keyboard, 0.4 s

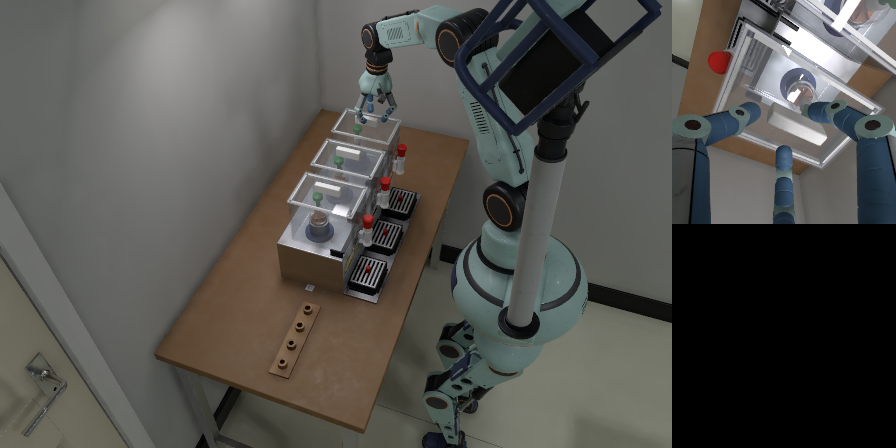R 89 1006 1407, -4 100 0, -93 -4 37, 51, tips 0 -33 147, 29 17 146, -29 17 147. Base. Camera 2078, -1 72 69, 100 2 0

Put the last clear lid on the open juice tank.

> d31 r48 s47 z29 thumb 0 -8 0 index 8 4 1 middle -8 4 0
